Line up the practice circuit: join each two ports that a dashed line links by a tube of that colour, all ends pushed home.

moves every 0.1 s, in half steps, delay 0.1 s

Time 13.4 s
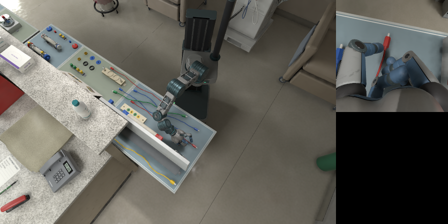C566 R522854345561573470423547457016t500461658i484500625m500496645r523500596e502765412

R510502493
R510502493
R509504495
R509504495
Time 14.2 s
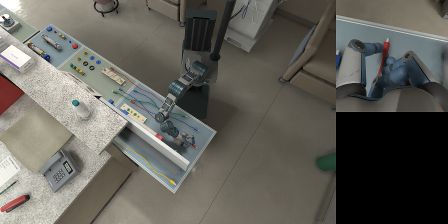C566 R526855342561573470423547457016t500461658i484500625m500496645r523500596e505766410

R509504495
R507506496
R506508497
R506510497
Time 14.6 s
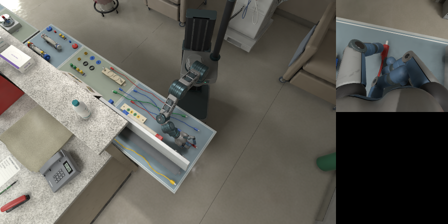C566 R528856341561573470423547457016t500461658i484500625m500496645r523500596e506767409

R506510497
R504510499
R504510499
R504512496
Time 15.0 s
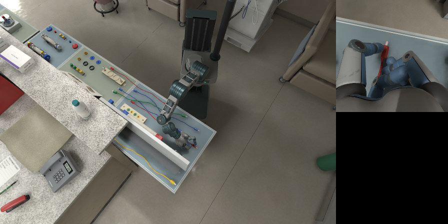C566 R529858341561573470423547457016t500461658i484500625m500496645r523500596e506768408

R503510497
R501506499
R500504500
R500504500
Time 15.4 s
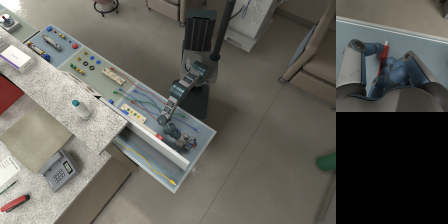C566 R530860340561573470423547457016t500461658i484500625m500496645r523500596e506770408

R500504500
R500504500
R500506500t500500499
R500506500
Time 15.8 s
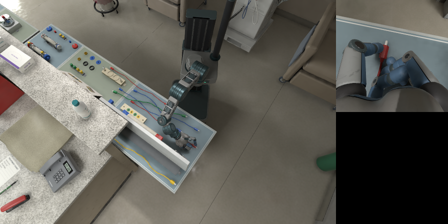C566 R530861340561573470423547457016t500461658i484500625m500496645r523500596e506770407

R500500500
Rt500502499
hold
Rt500501500
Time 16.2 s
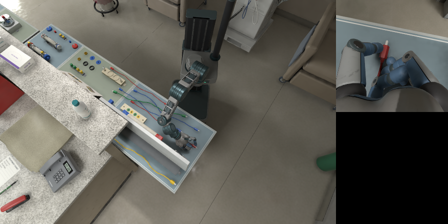C566 R530861340561573470423547457016t500461657i484500625m500496645r523500596e506770407

Rt500500501
hold
Rt500502501
Rt500512504
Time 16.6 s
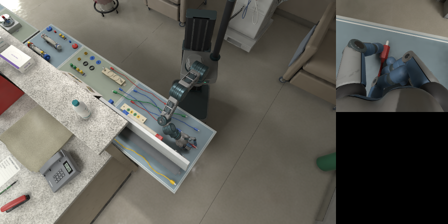C566 R530861340561573470423547457016t500461657i484500625m500496645r523500596e506770407

hold
Rt500512504
Rt500512502
Rt500513501m500490492
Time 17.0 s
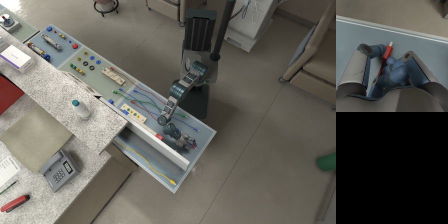C566 R530861340561573470423547457009t500469663i484500625m500497645r523500596e506770407

R499504499t500518498m500486488
Rm500485486
Rm500485486
Rm500485486
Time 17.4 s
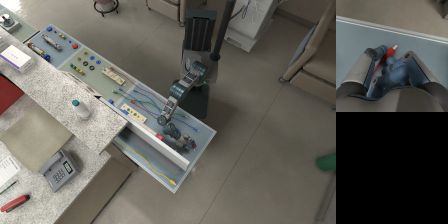C566 R530861340561573470423547457004t500473666i484500625m500495644r523500596e506770408

Rm500485486
hold
hold
hold
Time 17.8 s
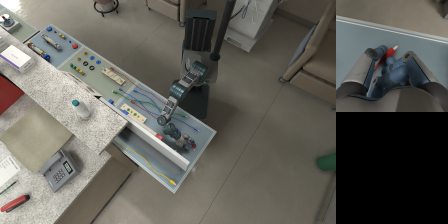C566 R530861340561573470423547457003t500473666i484500624m500495644r523500596e506770408

hold
R500494500
R500480500
R503460497500502500500
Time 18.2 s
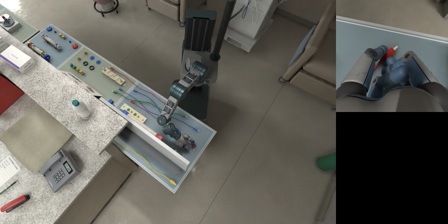C566 R529860340561573470423547457003t500473666i484500624m500495644r523500596e506770408

R510442496501506501500
R524428494501512501500
R539418488500520503500
R551416484500528506500
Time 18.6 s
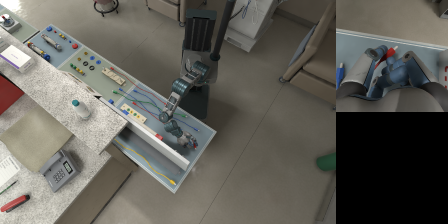C566 R533847339559574466420547462003t500473666i484500624m500495644r523500596e510761410

R558416483501532507500
R563416482501532504500
R560418482501534504500
R553426483501534507500
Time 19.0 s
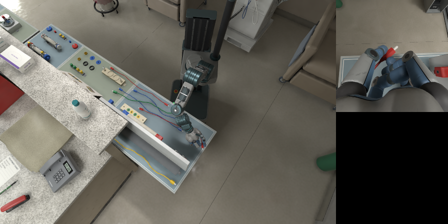C566 R544830335547576455412544482003t500473666i484500624m500495644r523500595e528743417

R546436487501534507500
R523458492501536507500
R499480496503536506500
R474510505503536506500
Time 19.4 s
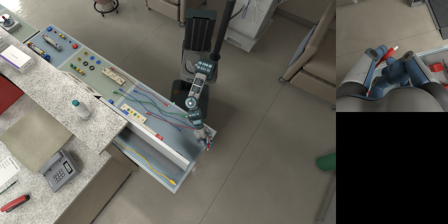C566 R551819333530578446408539505003t500473666i484500624m500495644r523500595e544733426

R454532510503536506500
R437550512503534506500
R427560514503532506500e497518491
R423566509503532506500
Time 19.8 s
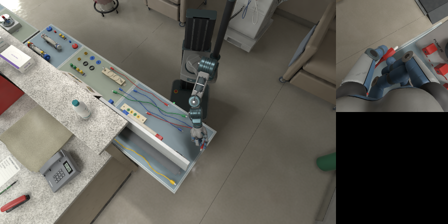C566 R540826334513580442411536529003t500473666i484500624m500495644r523500595e548732429

R425562499503528506500
R434550483503520503500
R446536469501510501500
R464522468
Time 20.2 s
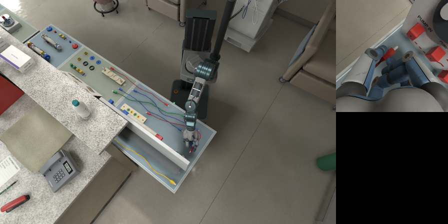C566 R525838333501581442417533544003t500473666i484500624m500495644r523500595e544738423

R478512474499502501500
R489504486
R499500496500500500500
hold
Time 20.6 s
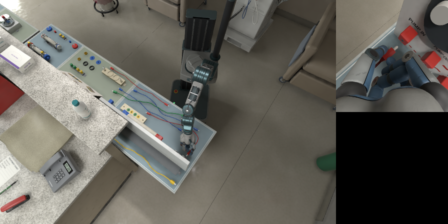C566 R521840328500581442417533545003t500473666i484500624m500495644r523500595e541742419

hold
hold
R496498496499498501500
R493496490498496504500
R492496488498494504500
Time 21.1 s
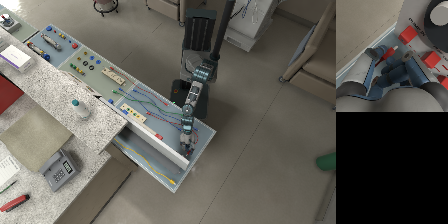C566 R521840328500581442417532545003t500473666i484500624m500495644r523500595e540742419

R493498490498494504500
R490498490
R492498488
R493500490
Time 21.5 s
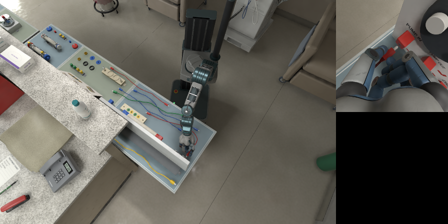C566 R519840326500581441414530542003t500473666i484500624m500495644r523500595e539743417

R495500491
hold
hold
hold
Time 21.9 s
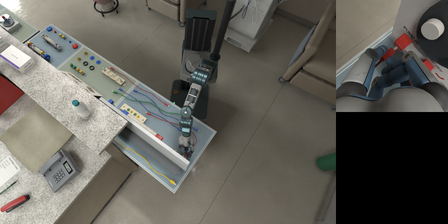C566 R518840324500581441414531541003t500473666i484500624m500495644r523500595e538744416

R494500497
R493498493
R492498491
R489498491
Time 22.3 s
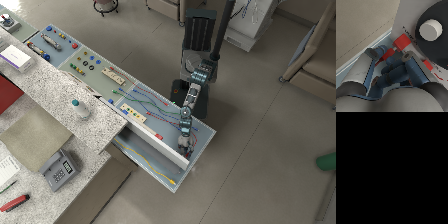C566 R518839323500581441414531541003t500473666i484500624m500495644r523500595e538744416

hold
hold
hold
hold
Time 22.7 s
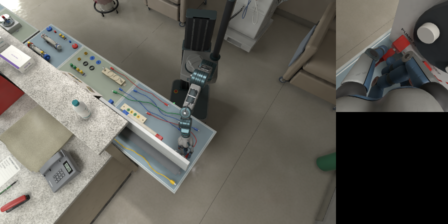C566 R517839323501581441414531541003t500473666i483500624m500495644r523500595e537745416

hold
Rt500488498m500518511
Rm500516509
Rt500488498m500517510
Rt500488496m500515506
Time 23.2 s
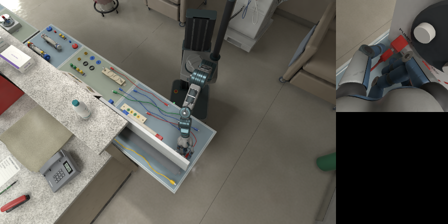C566 R516839322500581441414531541024t500464664i484500625m500507651r523500596e537745416

Rt500490496m500514505
R501500499t500498495m500514504
Rt500503497
Rt500506497m500506501
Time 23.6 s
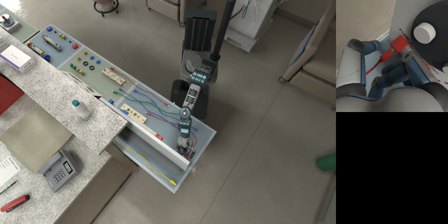C566 R516839322500581441414531541047t500456660i484500625m500522657r523500596e537745415

hold
hold
Rt500501500
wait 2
R508500512
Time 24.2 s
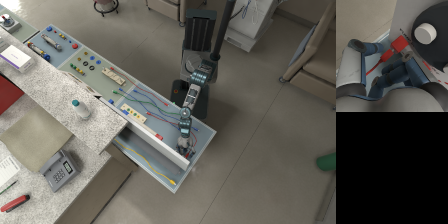C566 R517839322500581441414531541046t500461658i484500625m500526657r523500596e537745415

R518500522500502500500
R526498519501510499500
R527500511504520499500
R525500501506526500500
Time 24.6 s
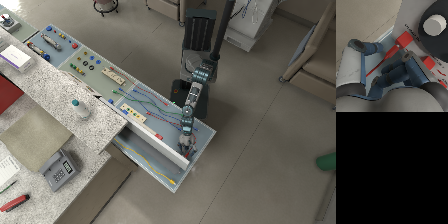C566 R520839325498581441417531546046t500461658i484500625m500526657r523500596e540743417

R523500498506524500500
R513498496503516500500
hold
hold
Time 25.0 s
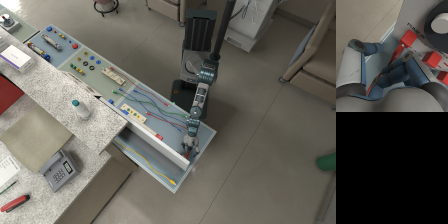C566 R524839325490582444424530558046t500461658i484500625m500526657r523500596e547743417

hold
Rt500511500m500491501
Rt500512504
Rt500512504m500491501
Rt500516500m500490499
